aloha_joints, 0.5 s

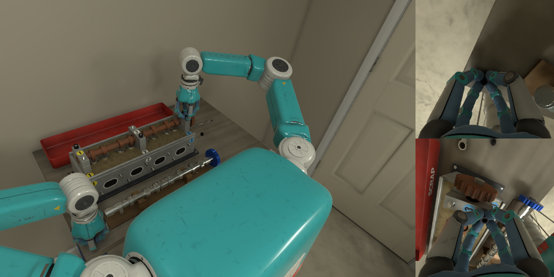R joints 103 64 -77 100 109 -94 -98, 465 -224 168, 0 -1 -100, -92 39 0, 10, tips 0 -11 124, 10 0 123, 0 12 123, -11 0 123. L joints 97 71 -95 142 -92 70 71, 302 223 12, 0 0 -100, 95 -32 0, 9, tips 0 11 123, 11 0 123, 0 -11 123, -11 0 123. Torso joints 336. Base. Camera -132 300 732, 52 -57 -64, -66 -74 12
[1.687, 1.235, -1.660, 2.483, -1.601, 1.218, 1.244, 0.07, 0.000, 0.011, 0.123, 0.011, 0.000, 0.123, 0.000, -0.011, 0.123, -0.011, 0.000, 0.123, 1.796, 1.110, -1.336, 1.750, 1.900, -1.640, -1.711, 0.08, 0.000, -0.011, 0.124, 0.010, 0.000, 0.123, 0.000, 0.012, 0.123, -0.011, 0.000, 0.123, 0.336, 0.000, 0.000, 0.000]

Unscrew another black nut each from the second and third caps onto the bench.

[1.684, 1.231, -1.663, 2.481, -1.607, 1.216, 1.248, 0.00, 0.000, 0.002, 0.118, -0.006, 0.000, 0.113, 0.001, 0.002, 0.116, 0.005, 0.000, 0.113, 1.750, 1.102, -1.260, 1.748, 1.875, -1.683, -2.524, 0.00, 0.000, 0.001, 0.118, -0.003, 0.000, 0.115, 0.000, -0.003, 0.114, 0.002, 0.000, 0.114, 0.335, 0.000, 0.000, 0.000]
